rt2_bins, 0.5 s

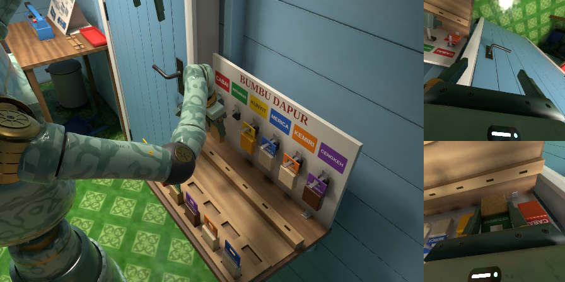R 587 -102 134, 31 0 -95, 0 100 1, 55. L 522 164 445, 18 14 -97, -16 98 11, 110. Base. Camera 98 -777 780, 44 63 -64, 82 -57 0

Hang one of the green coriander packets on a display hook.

0 143 128 127 129 129 128 145 128 128 128 128 128 128 0 128 128 128
